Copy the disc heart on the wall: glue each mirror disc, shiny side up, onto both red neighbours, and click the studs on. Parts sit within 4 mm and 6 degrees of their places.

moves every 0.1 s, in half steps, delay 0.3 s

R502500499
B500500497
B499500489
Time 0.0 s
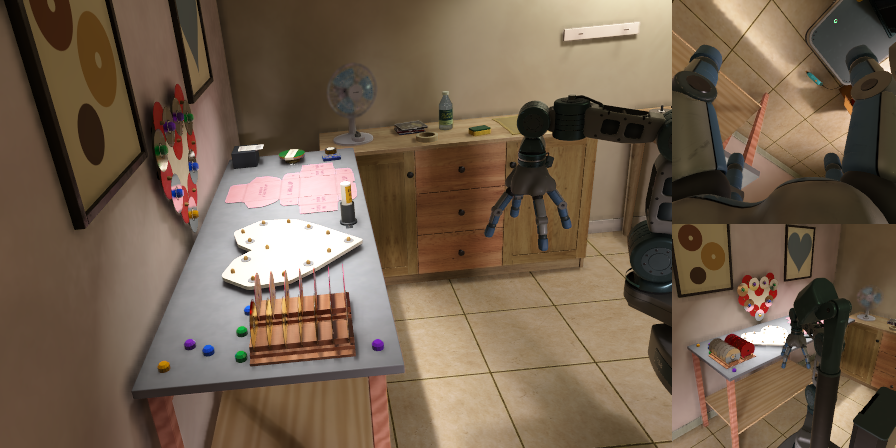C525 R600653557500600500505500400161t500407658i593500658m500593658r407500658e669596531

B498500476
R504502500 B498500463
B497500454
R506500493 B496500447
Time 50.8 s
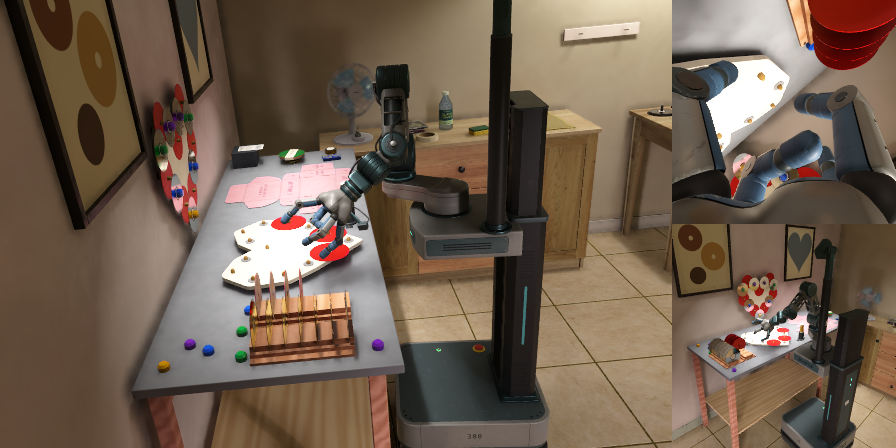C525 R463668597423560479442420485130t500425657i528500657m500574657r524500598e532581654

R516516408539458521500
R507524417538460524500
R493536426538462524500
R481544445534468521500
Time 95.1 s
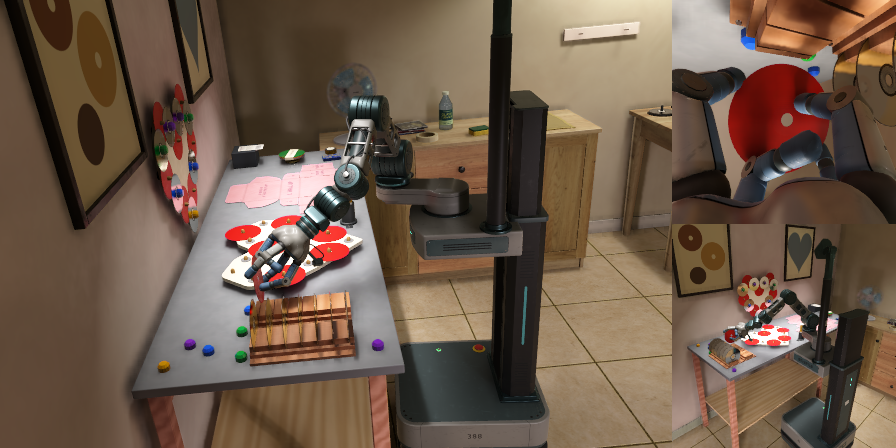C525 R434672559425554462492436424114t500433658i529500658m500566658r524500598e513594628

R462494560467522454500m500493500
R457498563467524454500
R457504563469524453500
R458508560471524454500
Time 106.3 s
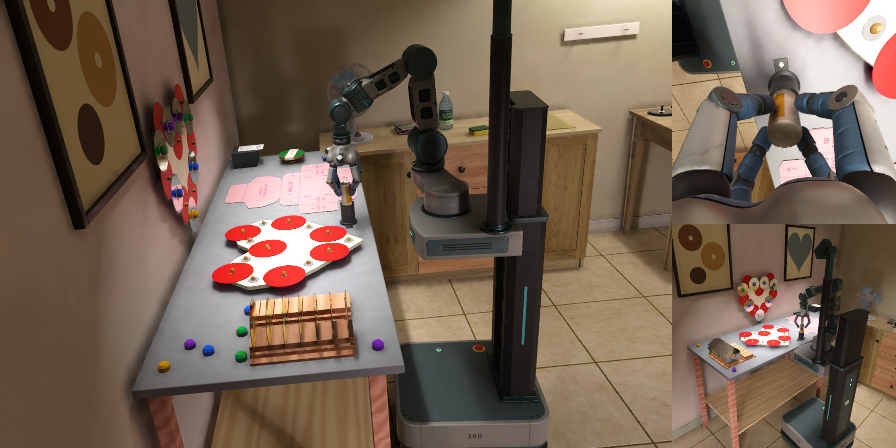C525 R493672695500600500437500578035t500474658i528500658m500528657r472500657e557574701

Rt500506497i493500497m500491497r506500497
Rt500510496i487500494m500485494r512500494
Rt500512495i484500492m500482492r516500493
hold
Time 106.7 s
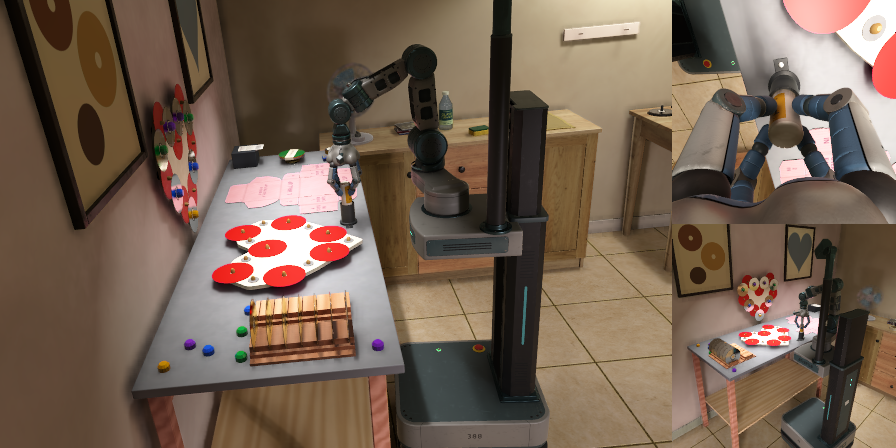C525 R493672695500600500437500578033t500476658i526500658m500528658r475500658e557574701

Ri485500493r514500494
Rm500484493
hold
hold
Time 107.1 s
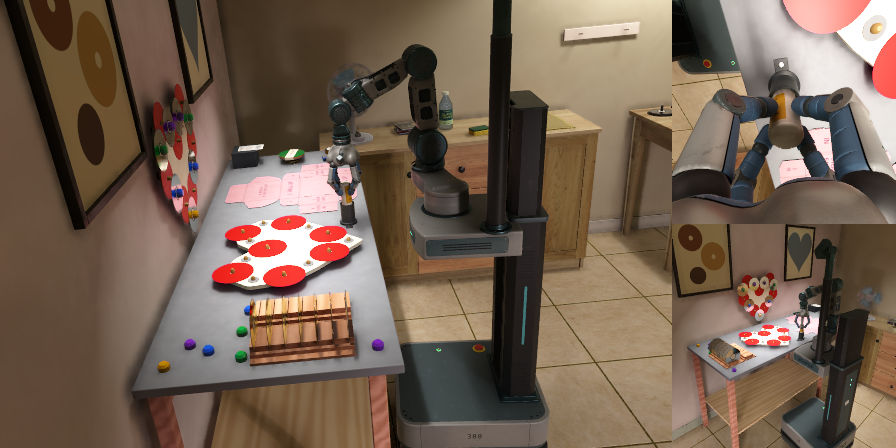C525 R493672695500600500437500578029t500478657i524500657m500526657r476500657e557574701

R500480500
R500456500
R499426498
R491412491
R462438458502490499500
R432480426501480497500
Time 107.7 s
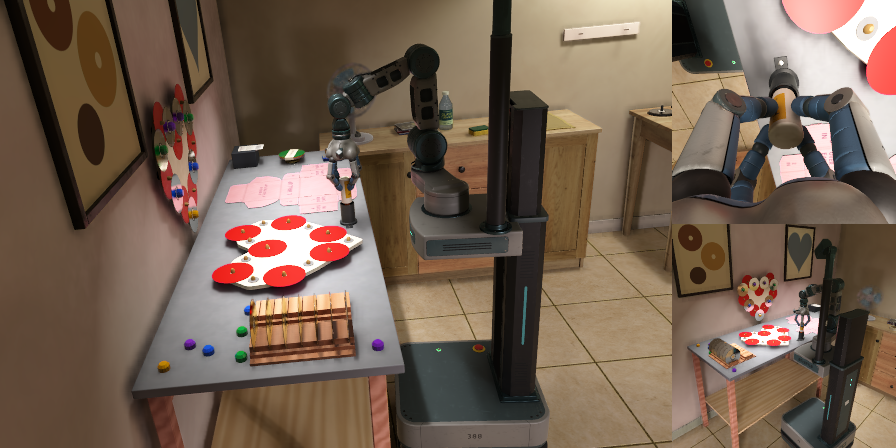C525 R493667695500600500437500578029t500478657i524500657m500526657r476500657e559574701

R415514410501476497500
R418530411500476500500
R432534422498480501500
R446532437498484501500
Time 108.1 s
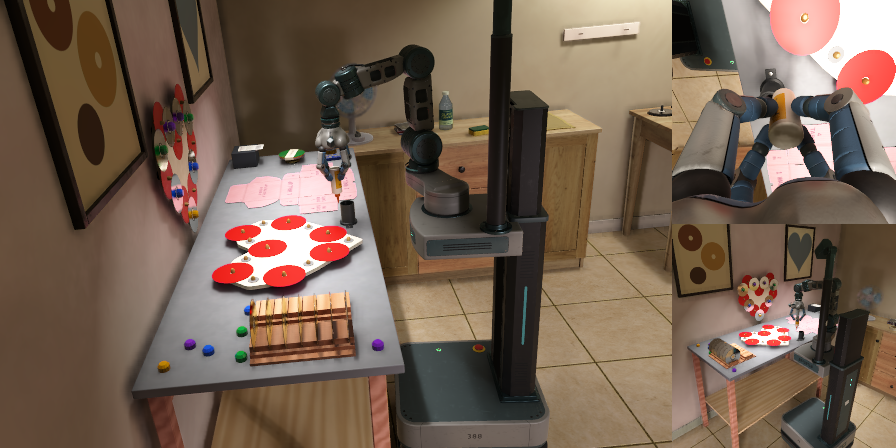C525 R483656684501600500430500571029t500478657i524500657m500526657r476500657e554574699

R463532460501488502500
R482532480e475512490
R494530492
R500528500498500501500
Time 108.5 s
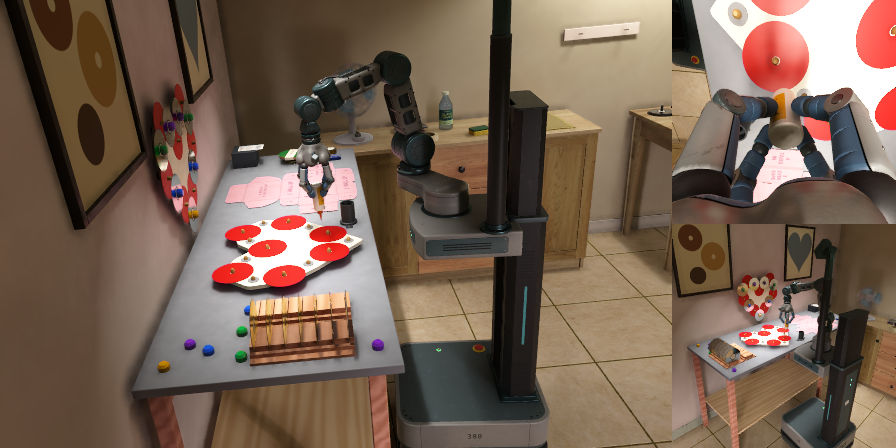C525 R469663669501600500421501561029t500478657i525500657m500526657r476500657e535576692

R500518500
hold
hold
R498496501
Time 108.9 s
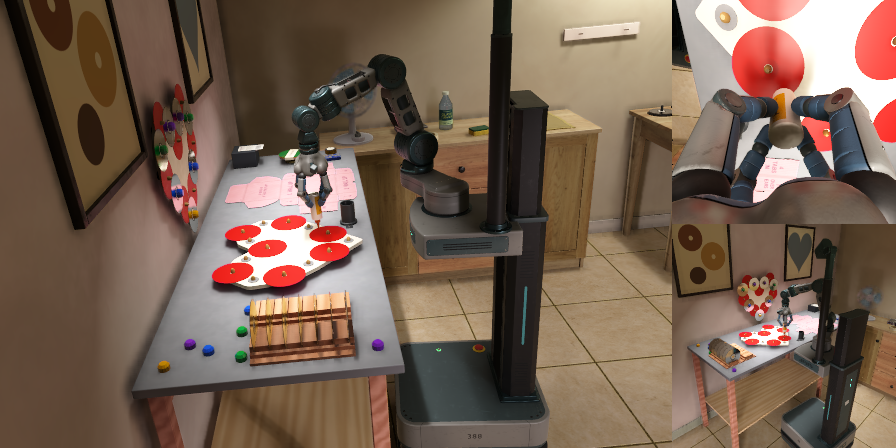C525 R467669668501600501420500560029t500478657i524500657m500526657r476500657e531578690

R490482507
R481468516500502500500
R463470533500504500500
R445480548500506500500t500510496i485501493m500483492r514501494
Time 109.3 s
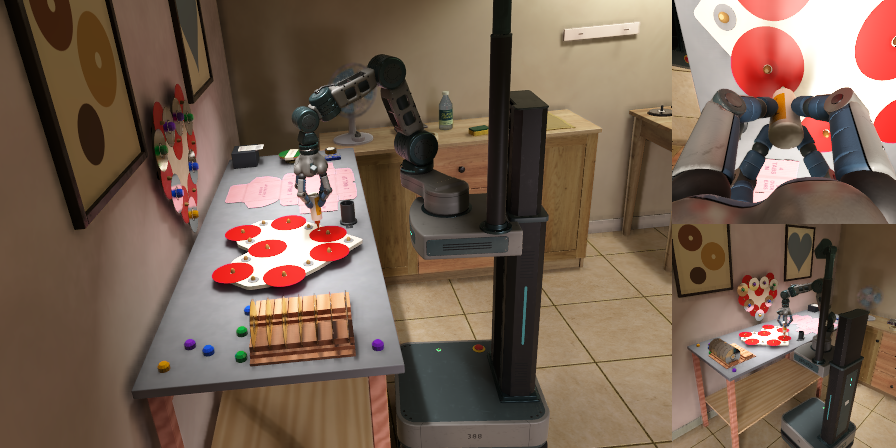C525 R467669668501600500420500560029t500478657i524500657m500526657r476500657e531578690

R437500554500508500500
R442518550
R461528534501504502500
R479528517
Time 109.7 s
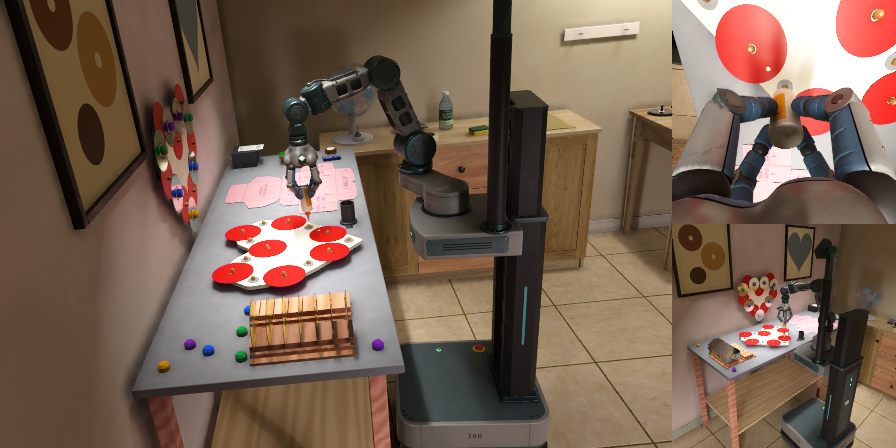C525 R458663676501600500422500563029t500477657i524500657m500526657r476500657e527579691

R494518505
hold
hold
R498496501
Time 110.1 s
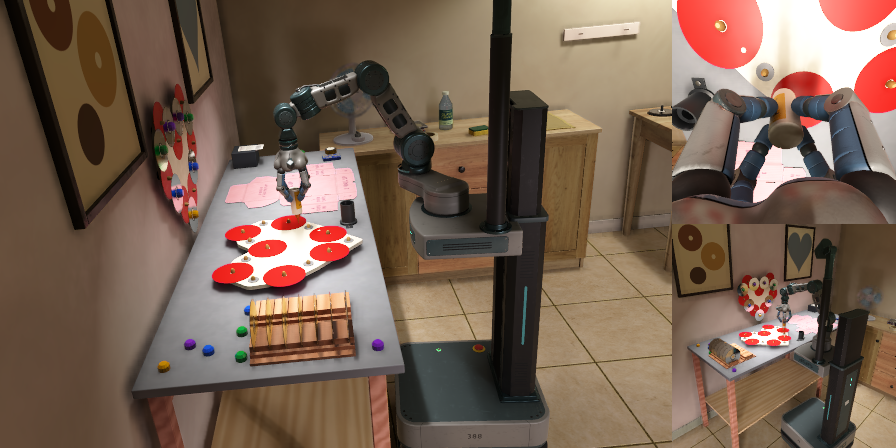C525 R451669682500600500424500565029t500477657i524500657m500526657r476500657e519582692

R490482502
R477468507500502500500
R455468517
R435480526
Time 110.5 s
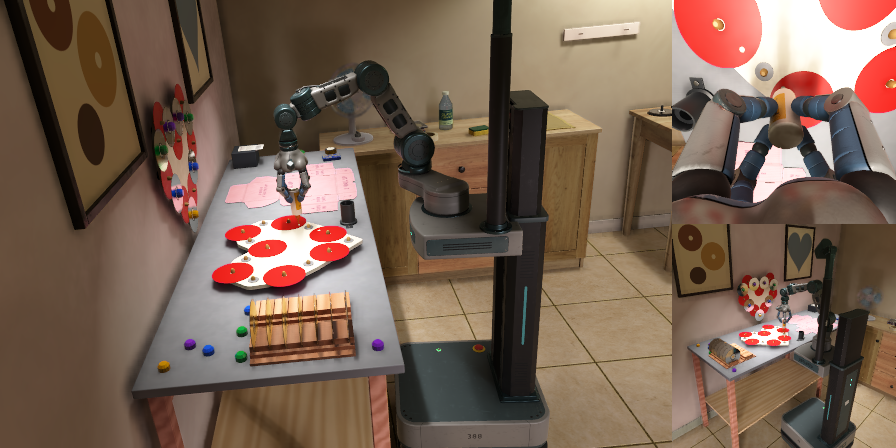C525 R451669682500600500424500565029t500477657i524500657m500526657r476500657e519582692

R427502528
R432520524500502500500
R455528517
R477528509
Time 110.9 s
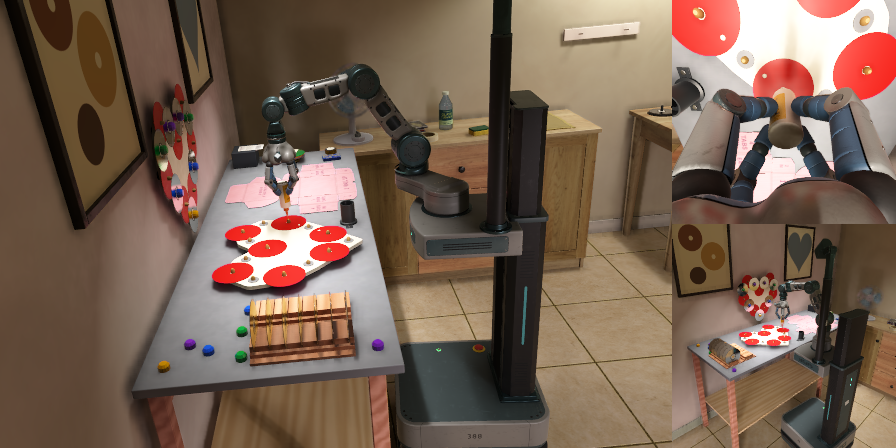C525 R440663686500600500424500565029t500477657i524500657m500526657r476500657e512584692

R493516503
hold
R500500500
R499498498
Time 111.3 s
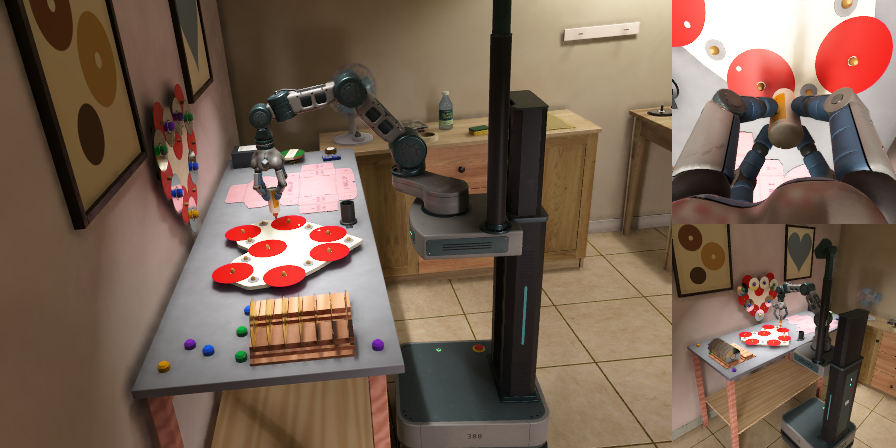C525 R431669689501600500425501566029t500477657i524500657m500526657r476500657e502590692

R491484495e495508498
R480470492
R458470487500498500500
R439478478500496500500
R430502474502496499500
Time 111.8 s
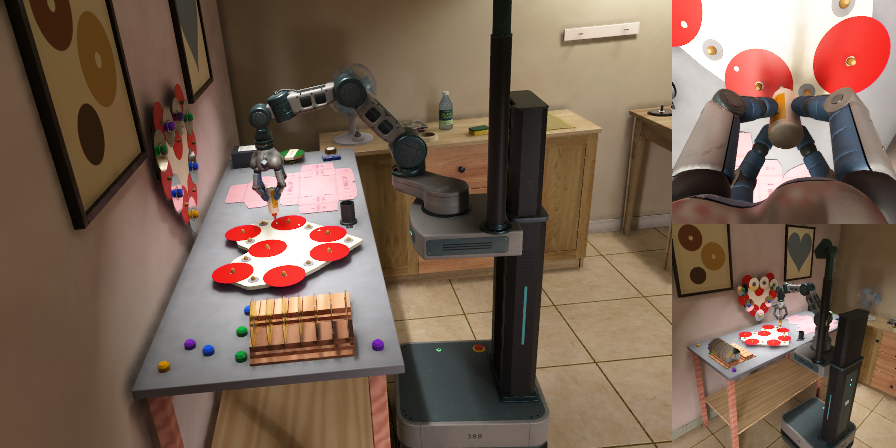C525 R431669689500600500425500566029t500477657i524500657m500526657r476500657e501590692

R435520475502496499500
R457528485i485501493r514501493
R477528493i485501493r514501493
R493516499i485501493r514501493
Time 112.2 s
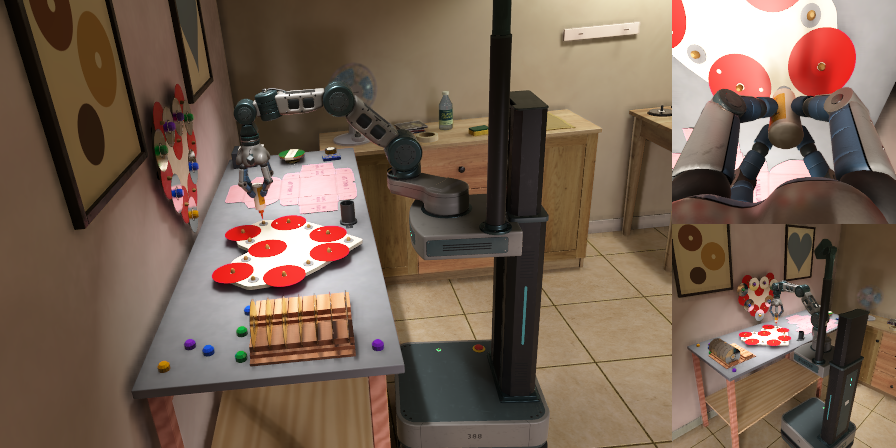C525 R421663686500600500424500565029t500477657i524500657m500526657r476500657e491596687

Ri485501493r514501494
hold
hold
R498484492500498500500i485501493r514501494
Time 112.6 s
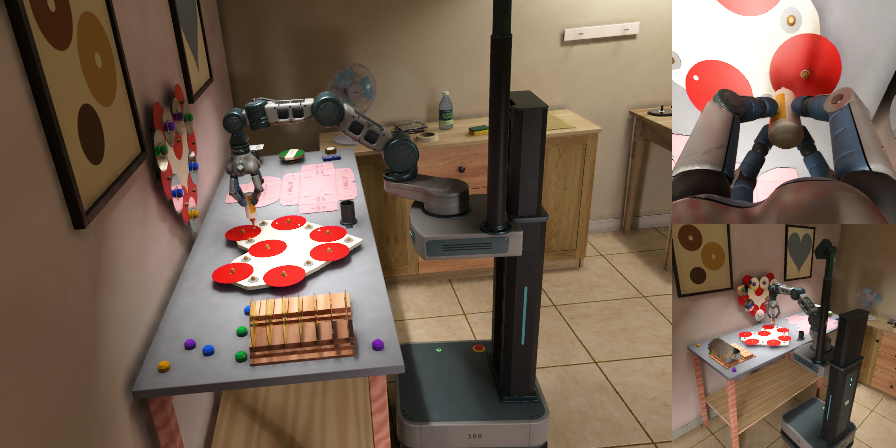C525 R413669683501600500423501564029t500477657i525500657m500526657r476500657e484601684

R495468480i485501493r514501494
R492466460500496500500i485501493r514501494
R489480445500494500500i485501493r514501493
R487502440500492500500i485501493r514501493
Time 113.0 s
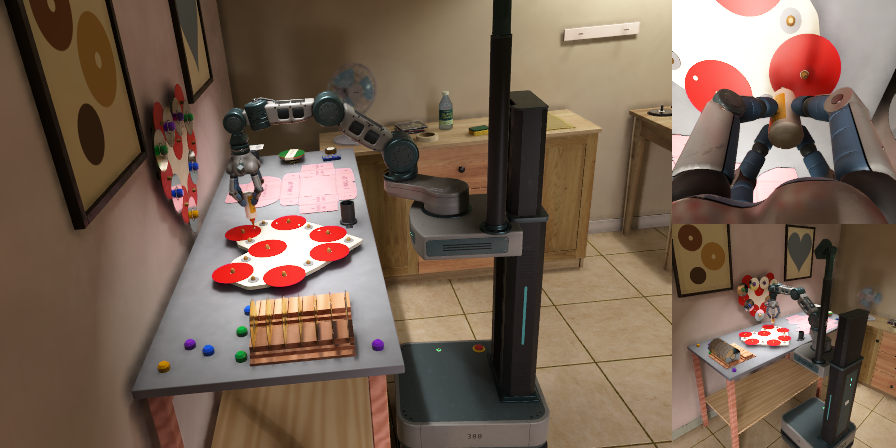C525 R413669683501600500423500564029t500477657i524500657m500526657r476500657e484601684

R487518444500494500500i485501493r514501494
R491528462500496500500i485501493r514501494
R496526482i485501493r514501494
R499516494i485501493r514501494e499510503
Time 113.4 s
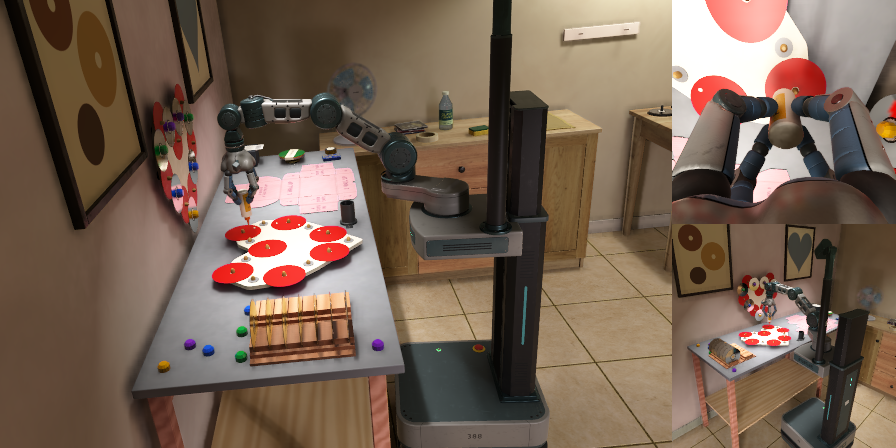C525 R410664672501600500420500560029t500477657i525500657m500526657r476500657e482601678

Ri485501493r514501494
R500500500i485501493r514501494
R502498499i485501493r514501494
R506484493500498500500i485501493r514501494
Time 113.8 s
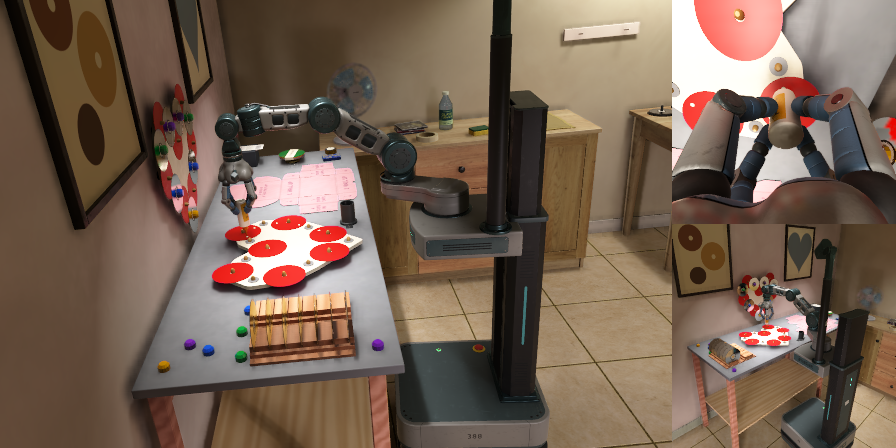C525 R409669667501600501419500559029t500477657i524500657m500526657r476500657e480604675

R514468482i485501493r514501494
R528468460500496500500i485501493r514501494
R540480445500494500500i485501493r514501494
R544498439500492500500i485501493r514501494
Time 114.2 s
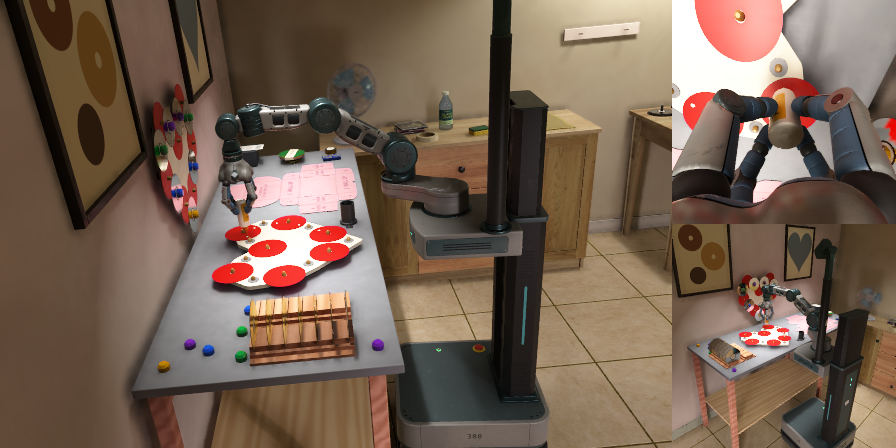C525 R409668666501600500419500558029t500477657i524500657m500526657r476500657e481603675

R542516444500494500500i485501493r514501494
R528528462500496500500i485501493r514501494
R515528480i485502493r514502494
R506516493i485502493m500482492r514502494
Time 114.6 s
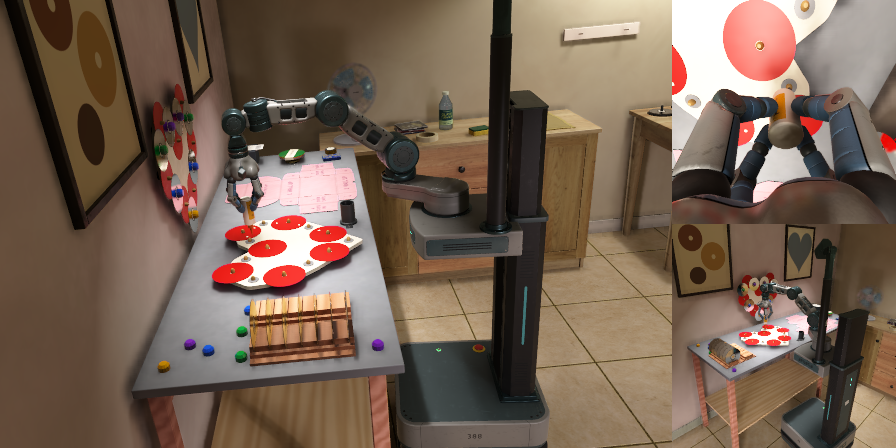C525 R417664656500600501416500555029t500477657i524500657m500526657r476500657e487598672

Ri485502493r514502494
Ri485502493r514502494
R500496500t500509497i485502493r514502494
R499484494499498498500i485502493r514502494
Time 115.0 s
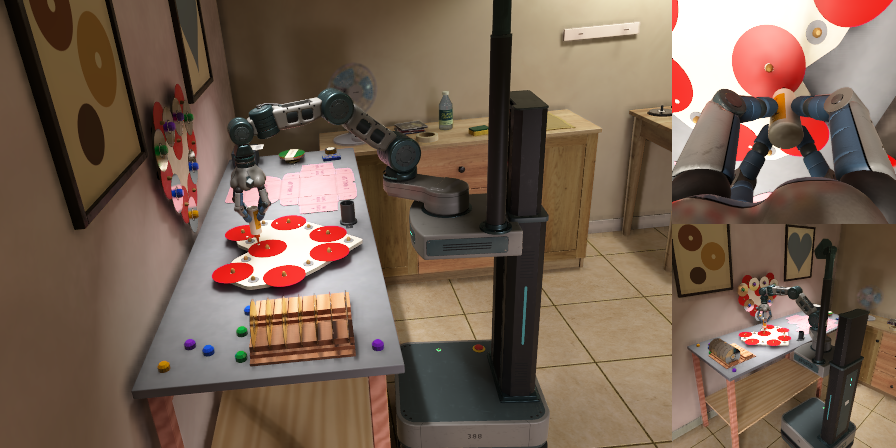C525 R421669650500600501415500553029t500477657i524500657m500526657r476500657e490597671

R500470482i485502493r514502494
R500470462500496500500t500510496i485502493r514502494
R502478448500494500500i485502493r514502494
R503500441500492500500i485502493r514502494
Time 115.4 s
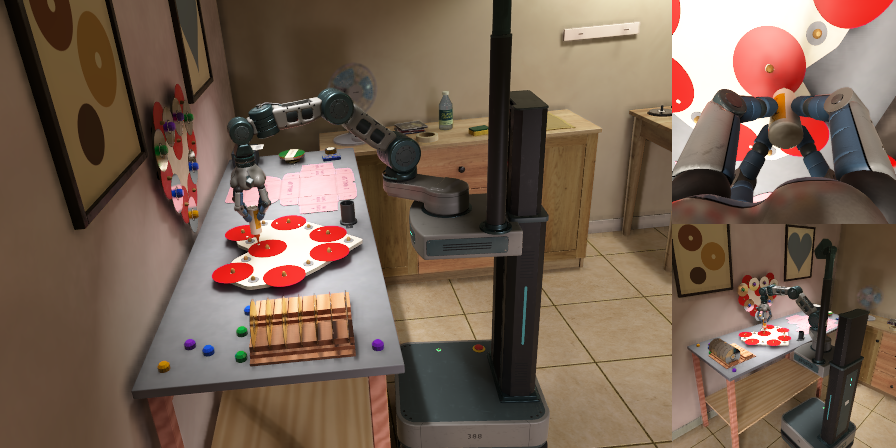C525 R421668650501600500415500553029t500477658i524500657m500526657r476500657e489596670

R501518446500494500500i485502493r514502494e494516474
R501528464500496500500i485502493r514502494
R500528482i485502493r514502494
R502516495i485502493r514502494
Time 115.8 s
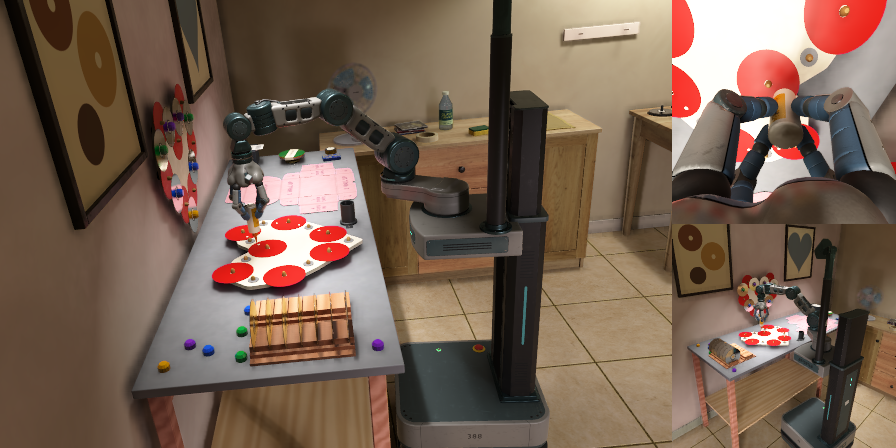C525 R421664640501600500413500549029t500477658i524500657m500526657r476500657e488596665

Ri485502493r514502494
R500500500i485502493r514502494
R499498498i485502493r514502494
R494484492i485502493r514502493
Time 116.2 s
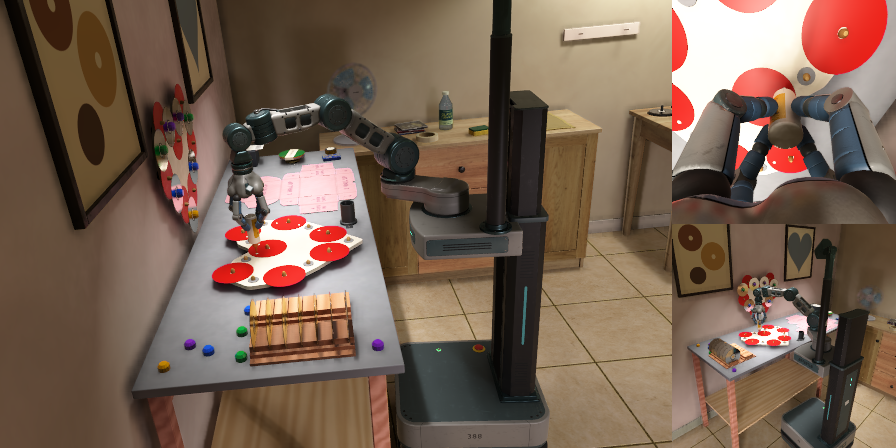C525 R421669635501600501412500548029t500477658i524500657m500526657r476500657e487599662

R489468481500498500500i485502493r514502493
R477468460500496500500i485502494r514502494
R464480442500494500500i485502493r514502494
R458502436500494500500i485502493r514502494
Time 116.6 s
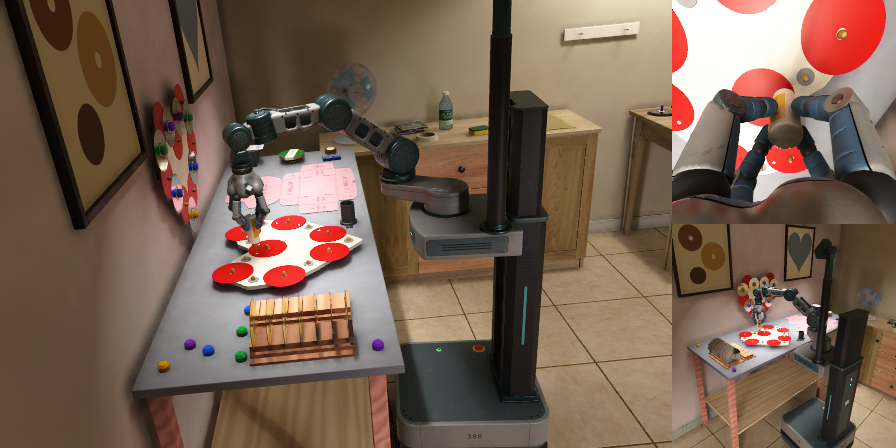C525 R421668634501600500412500548029t500477658i524500657m500526657r476500657e487599662

R463520440500494500500i485502493r514502494e465532437
R476528458i485502493r514502494
R487526477i485502493r514502494
R496516495i485502493r514502494
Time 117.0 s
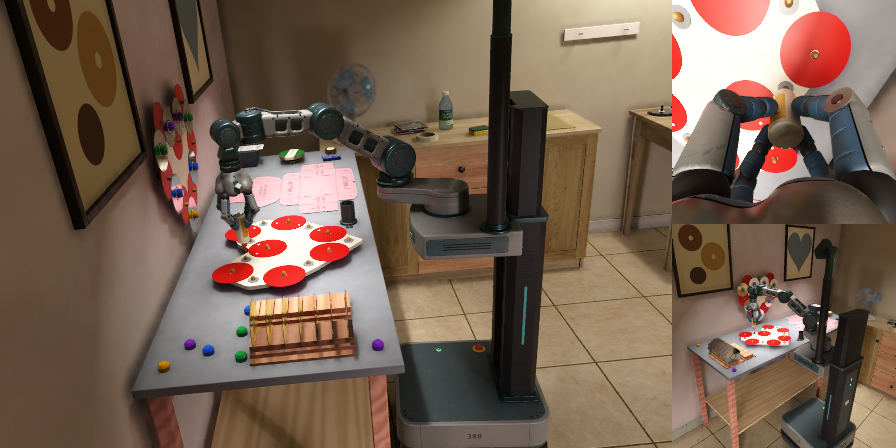C525 R414664623501600500410501544029t500477658i525500657m500526657r476500657e480604652

R498504501499500503500i485502493r514502494
Ri485502493r514502494
R502496499i485502493r514502494
R503482492i485502493r514502494
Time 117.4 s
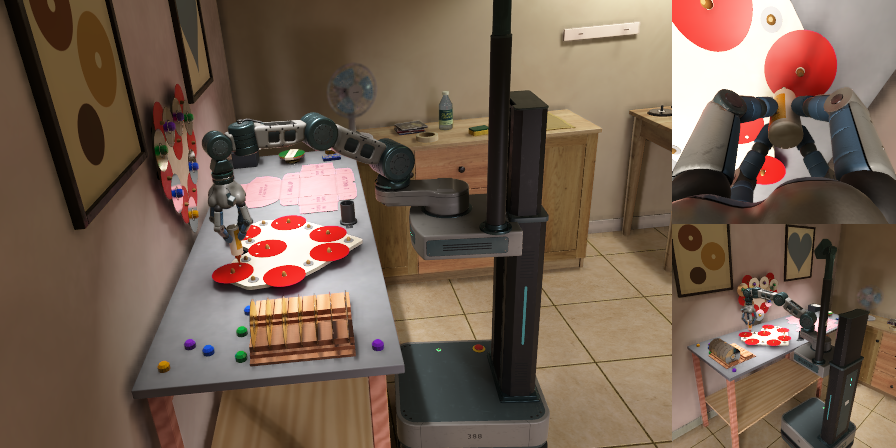C525 R411669618501600500410501543029t500477658i525500657m500526657r476500657e476608646

R507470481500498500500i485502493r514502494e503486479
R511468462500494500500i485502493r514502494e506486466
R516480446500494500500i485502493r514502494e507492459
R518500440500494500500i485502493r514502494e505504464
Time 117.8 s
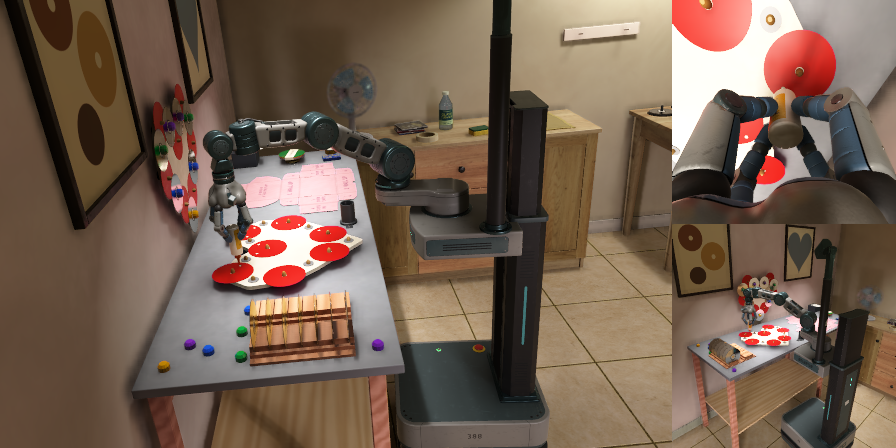C525 R411668617500600500410500543029t500477658i525500657m500526657r476500657e477607646

R517518448500494500500i485502493r514502494e505502469
R511528464i485502493r514502494e505498478
R507528481500498500500i485502493r514502494e501498488
R502516495i485502493r514502494
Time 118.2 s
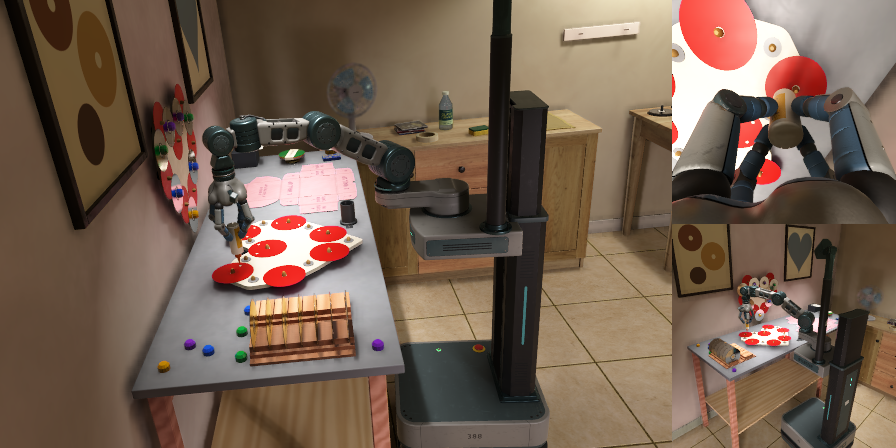C525 R414664607500600500408500539029t500477658i525500657m500526657r476500657e478606638

Ri485502493r514502494
Ri485502493r514502494
Ri485502493r514502494
R502496499i485502493r514502494
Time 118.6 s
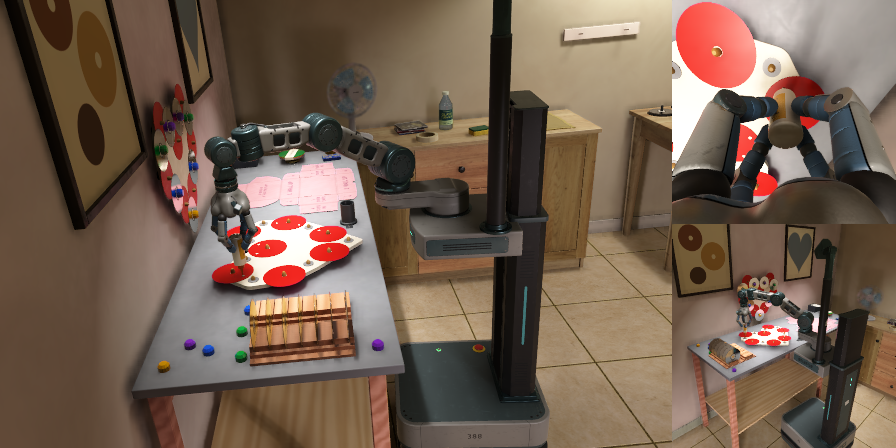C525 R415669602500600500407500537029t500477658i525500657m500526657r476500657e479606635

R510484498i485502493r514502494
R523470493500498500500i485502493r514502494
R546468489500496500500i485502493r514502494
R565478482500496500500i485502493r514502494
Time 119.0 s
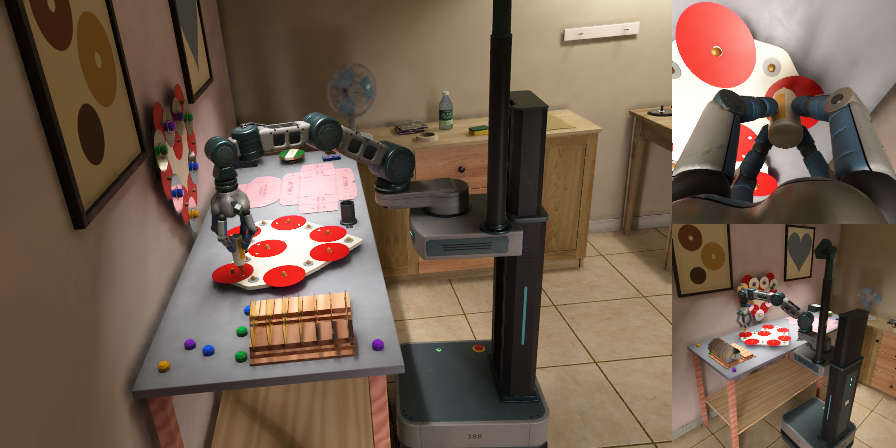C525 R416669602500600500407500537029t500477658i525500657m500526657r476500657e479605635

R571498482500496500500i485502493r514502494
R565516482500496500500i485502493r514502494
R545528487499496498500i485502493r514502494
R523528493i485502493r514502494
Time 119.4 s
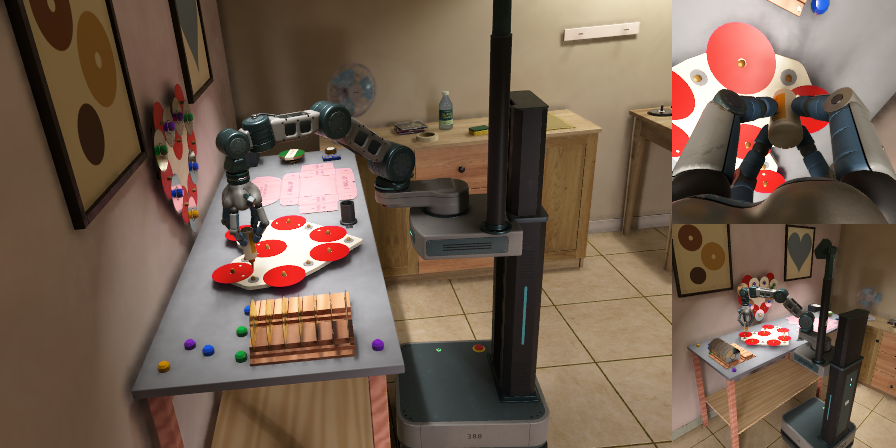C525 R426664599500600500406500535029t500477658i525500657m500526657r476500657e486598637

R508516498i485502493r514502494
R502504499i485502493r514502494
Ri485502493r514502494
R501496502i485502494r514502494
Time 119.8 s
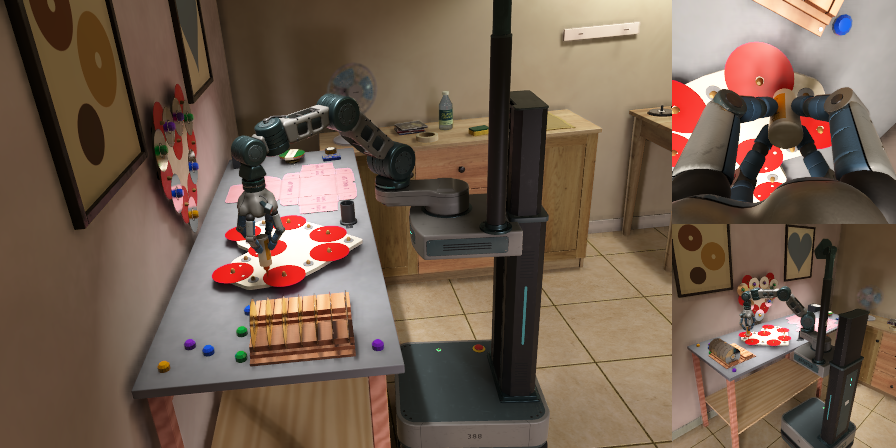C525 R434668596500600500406500533029t500477658i525500657m500526657r476500657e492594639

R509484505i485502494r514502494
R523470511i485502494r514502494
R545468521i485502493r514502493
R563478530i485502493r514502493
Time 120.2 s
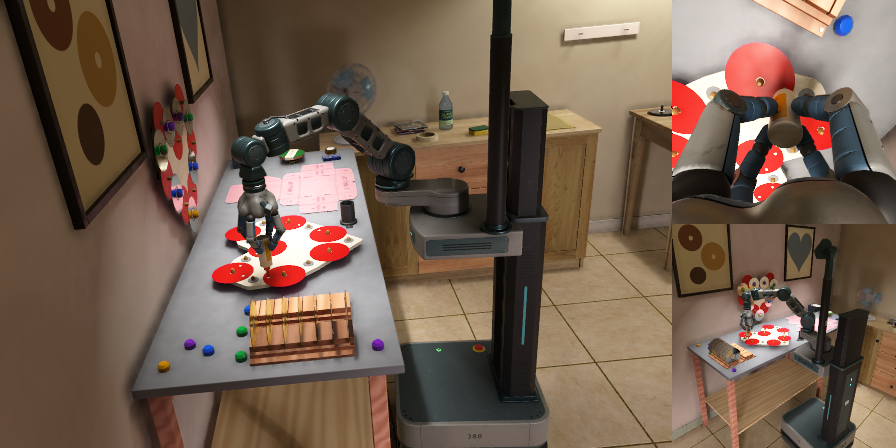C525 R435669597500600500406500533029t500477658i524500657m500525657r476500657e492594639

R571498533i485502493r514502494
R566518531i485502493r514502494
R545528521i485502493r514502494
R522526509i485502493r514502494
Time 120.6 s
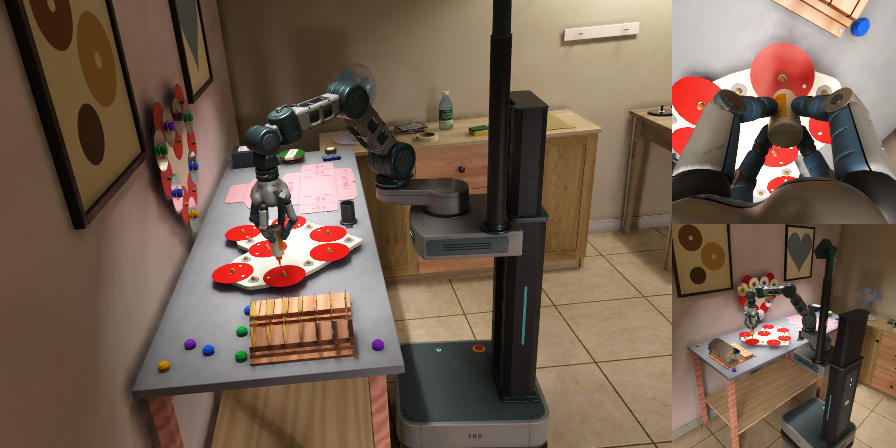C525 R443664600500600500406500533029t500477658i524500657m500525657r476500657e499588645

R508516503i485502493r514502494
Ri485502493r514502494
Ri485502493r514502494
R501496502i485502493r514502494
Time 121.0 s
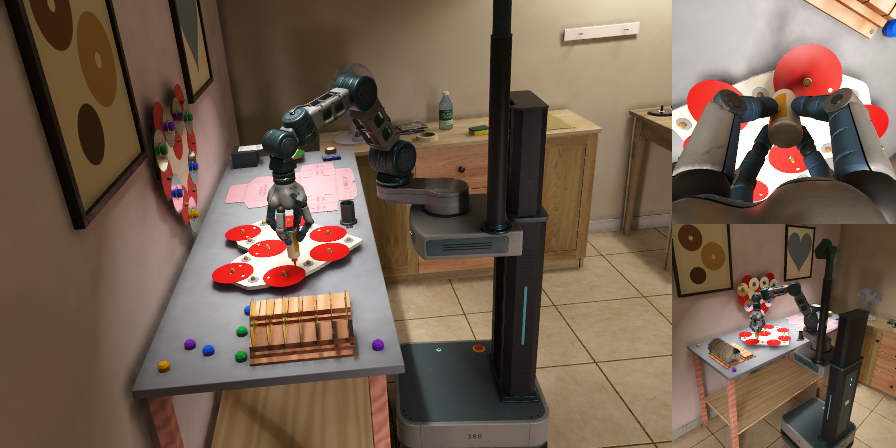C525 R453669605500600500406500533029t500477658i524500657m500525657r476500657e505584651

R506484508i485502493r514502494
R518470518i485502493r514502494
R537468536500502500500i485502493r514502494
R554478552502504499500i485502493r514502494
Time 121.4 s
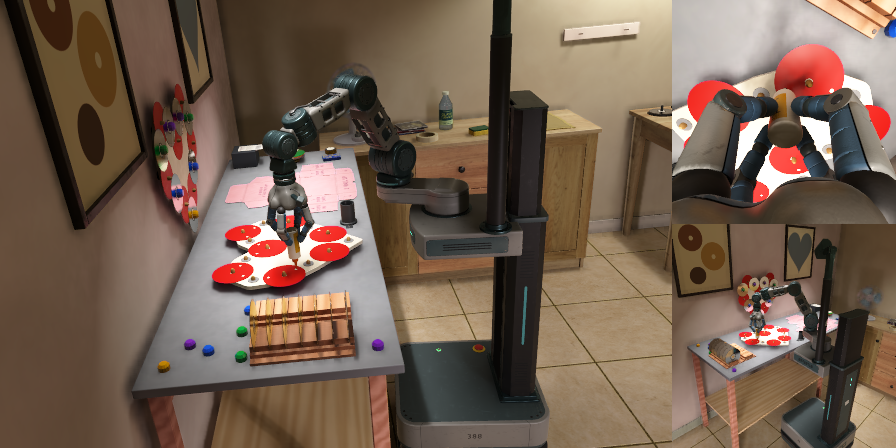C525 R453669605500600500406500533029t500477658i524500657m500525657r476500657e505584651

R559500558502504499500i485502493r514502494
R554518554500504500500i485502493r514502494
R537528536i485502493r514502494
R518526518499502498500i485502493r514502494
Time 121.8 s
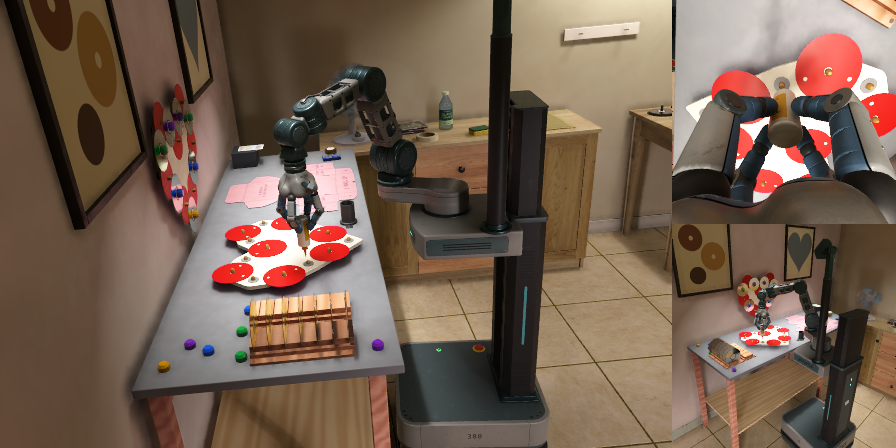C525 R462663614500600500406500535029t500477658i524500657m500525657r476500657e512580659

R505518506i485502493r514502494
Ri485502493r514502494
Ri485502493r514502494
R503496501i485502494r514502494
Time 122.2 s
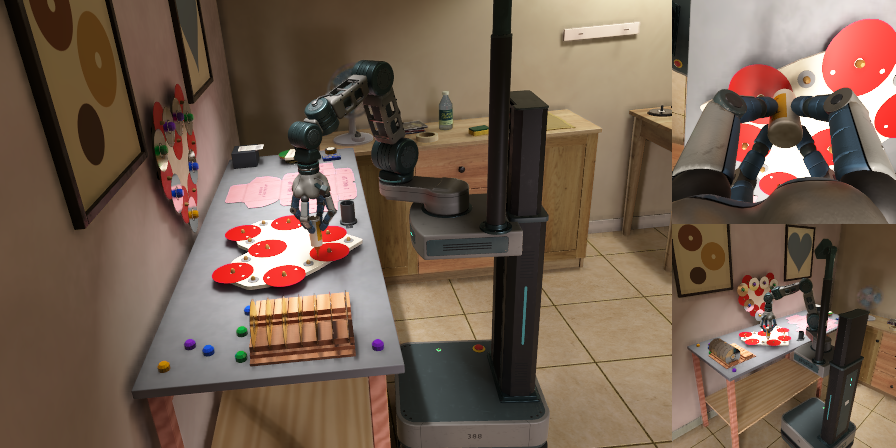C525 R469669620500600500407500536029t500477658i524500657m500525657r476500657e518577666

R508482507i485502494r514502494
R518470518502502499500i485502494r514502494
R534470539500504500500i485502493r514502494
R550478554500506500500i485502493r514502494
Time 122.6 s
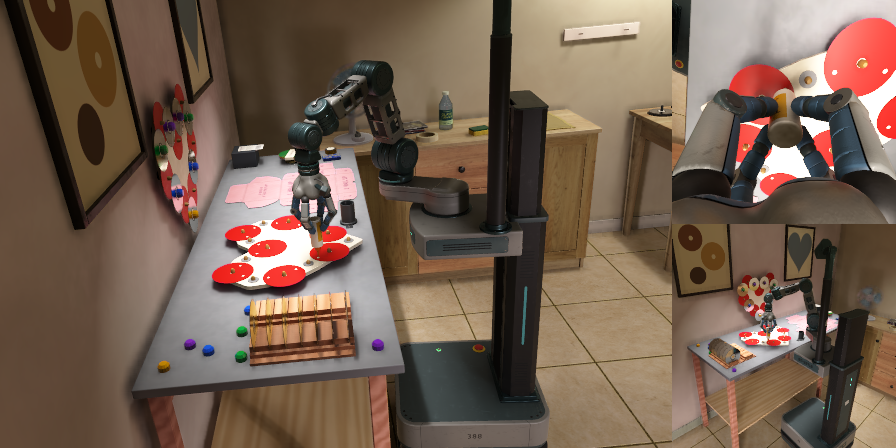C525 R469669621500600500407500536029t500477658i524500657m500525657r476500657e518577666

R556498562500508500500i485502493r514502494
R552518557502508499500i485502493r514502494
R533528537i485502493r514502494
R518526518i485502493r514502494
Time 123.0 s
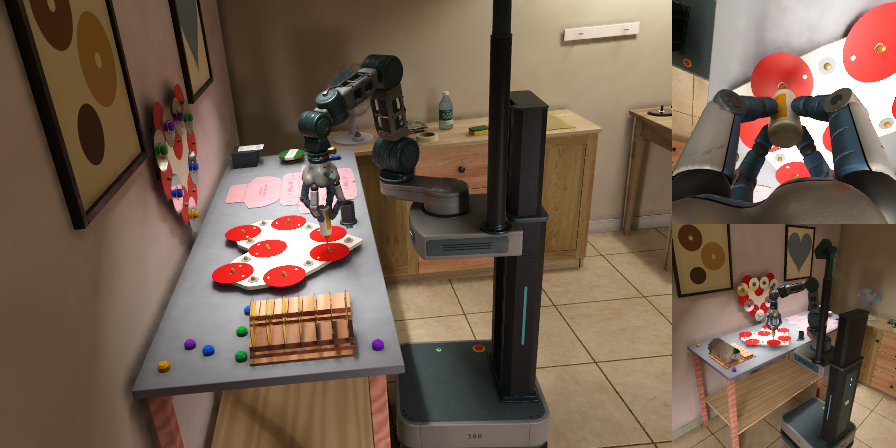C525 R478663630500600500408500539029t500477658i524500657m500525657r476500657e526575674

R508518507i485502493r514502494
Ri485502493m499483492r514502494
Ri485502493m499483492r514502494
R498496501i485502493m499483492r514502494
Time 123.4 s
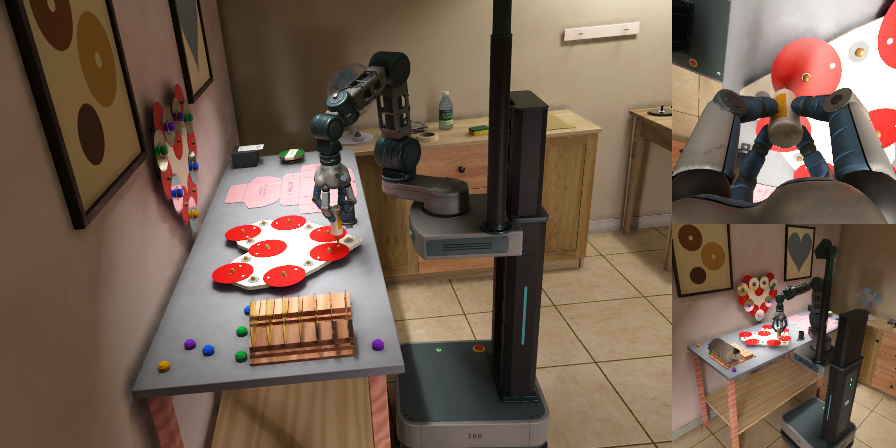C525 R484669637500600501409500542029t500477658i524500657m500525657r476500657e532574681

R499482507500502500500i485502493m499483492r514502494
R500470518500504500500i485502493m499483492r514502494
R497470537498508501500i485502493m499483492r514502494
R496480553500510500500i485502493m499483492r514502494
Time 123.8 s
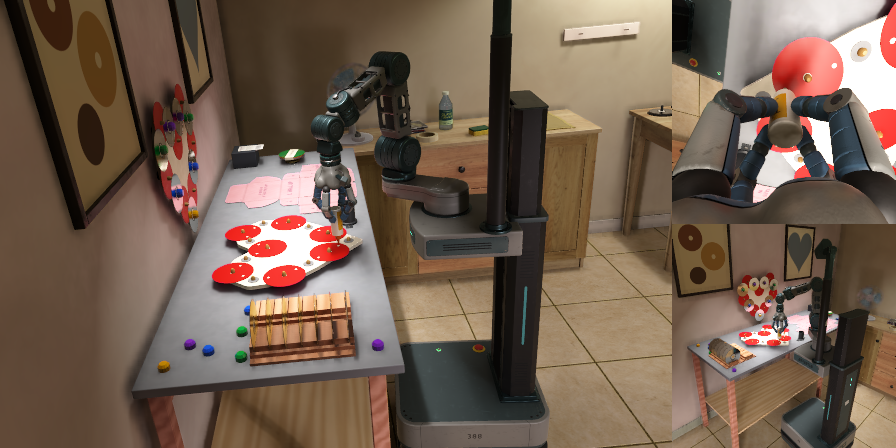C525 R484669637501600501409500542029t500477658i524500657m500525657r476500657e532574681

R498500561500512500500i485502493m499483492r514502494
R499518554500510500500i485502493m499483492r514502494
R499526536500506500500i485502493m499483492r514502494
R500526518502504499500i485502493m499483492r514502494
